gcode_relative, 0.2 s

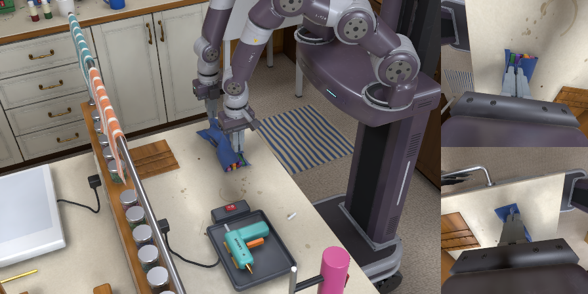R 435 -158 873, 0 0 -100, -100 -2 0, 2. L 420 17 863, -1 0 -100, 100 2 -1, 6. Base. Camera 823 1033 1780, -25 -72 -64, -93 36 -4

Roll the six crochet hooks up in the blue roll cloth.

T1 G91 G1 X11.8 Y0.6 Z2.0 A0.1 B-0.9 C0.0 S3.6
T2 G91 G1 X13.3 Y-0.1 Z5.2 A0.1 B-1.2 C0.0 S4.8
